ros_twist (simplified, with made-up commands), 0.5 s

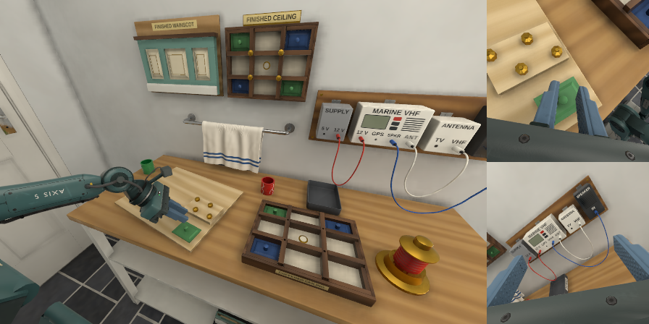R 345 -437 408, 100 4 -7, 1 -92 -40, 110. L 412 344 88, 39 -48 -78, -78 -63 -1, 23. Base. Head 21 30. Camera 114 32 500, 81 31 -50, 35 -94 0

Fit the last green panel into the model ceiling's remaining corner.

right_twist: {linear: {x: 0.000, y: 0.000, z: 0.000}, angular: {x: 0.00, y: 0.00, z: 0.00}}
right_gripper: {position: 0.110}
left_twist: {linear: {x: -0.002, y: 0.001, z: -0.085}, angular: {x: 0.01, y: 0.02, z: 0.00}}
left_gripper: {position: 0.023}
cmd_vel: {linear: {x: 0.000, y: 0.000}, angular: {z: 0.000}}
head: {pan: 0.00, tilt: 0.00}
